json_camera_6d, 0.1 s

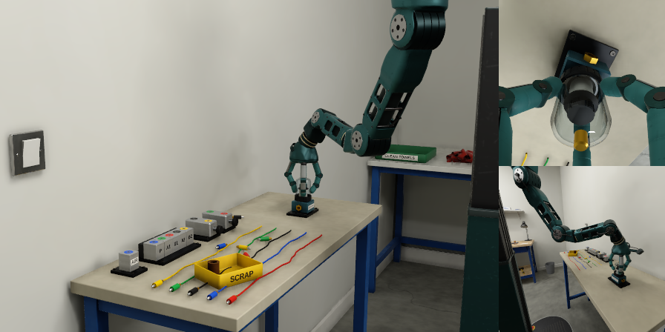R 177 78 1995, 0 98 18, 81 11 -58, 44, tips 0 -31 152, 26 15 152, -26 15 152. Base. Camera 519, 0 -98 -18
{"arm": {"position": [0.177, 0.078, 1.995], "rotation": [0.590, -0.147, 0.794, 0.808, 0.106, -0.580], "gripper": 0.044, "thumb": [0.000, -0.031, 0.152], "index": [0.026, 0.015, 0.152], "middle": [-0.026, 0.015, 0.152]}, "base": [0.000, 0.000, 0.000]}

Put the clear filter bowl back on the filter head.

{"arm": {"position": [0.176, 0.078, 1.996], "rotation": [0.658, -0.135, 0.741, 0.753, 0.127, -0.646], "gripper": 0.045, "thumb": [0.000, -0.032, 0.152], "index": [0.027, 0.015, 0.152], "middle": [-0.027, 0.015, 0.152]}, "base": [0.000, 0.000, 0.000]}
